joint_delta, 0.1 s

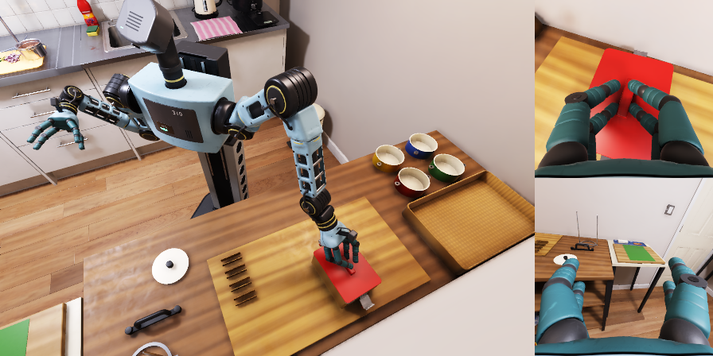R joints -20 4 75 144 -72 89 -143, 307 -351 1091, 86 50 -14, 52 -83 19, 112, tips 19 -66 131, 19 66 131, -19 66 131, -19 -66 131. L joints -19 146 -55 121 9 -24 -98, 295 663 937, 30 63 -72, 90 -43 0, 9, tips 19 13 131, 19 -12 131, -19 -14 132, -19 14 131. Torso joints 682. Base. Camera 646 543 1706, -57 -22 -79, -36 93 -1

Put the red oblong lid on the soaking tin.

R500500501499501501500500 L500505500503506506502500t500500500i500500500m500516493r500486494 B500500500
